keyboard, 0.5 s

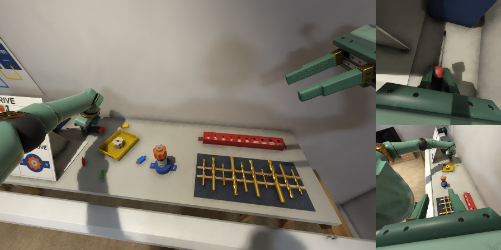R 203 131 243, -82 56 10, 11 -1 99, 48. L -494 505 508, -52 85 7, 13 0 99, 26. Base. Camera 525, 0 69 72, 100 0 0

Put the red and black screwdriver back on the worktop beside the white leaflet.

L> d1 r2 z16
